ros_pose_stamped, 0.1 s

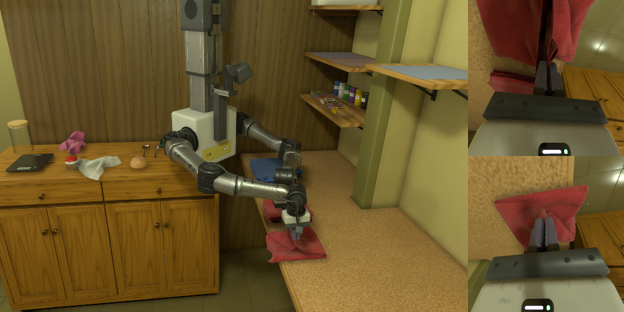R 692 -198 104, 4 4 -100, -65 -76 -6, 4. L 588 -110 103, 11 -1 -99, -68 -73 -7, 3. Base. Camera 1231 -1180 891, -61 69 -39, 75 66 2
right_pose: {position: {x: 0.6917, y: -0.1977, z: 0.1036}, orientation: {x: -0.937, y: 0.349, z: -0.011, w: 0.027}}
right_gripper: {position: 0.0039}
left_pose: {position: {x: 0.5876, y: -0.1101, z: 0.1032}, orientation: {x: -0.928, y: 0.368, z: -0.055, w: 0.014}}
left_gripper: {position: 0.0034}
base: {forward: 0.0000, left: 0.0000, turn_left: 0.000}

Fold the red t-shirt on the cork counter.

right_pose: {position: {x: 0.7069, y: -0.1622, z: 0.1041}, orientation: {x: -0.943, y: 0.332, z: -0.009, w: 0.031}}
right_gripper: {position: 0.0027}
left_pose: {position: {x: 0.5994, y: -0.0782, z: 0.1034}, orientation: {x: -0.936, y: 0.347, z: -0.055, w: 0.015}}
left_gripper: {position: 0.0021}
base: {forward: -0.0077, left: -0.0082, turn_left: -0.033}
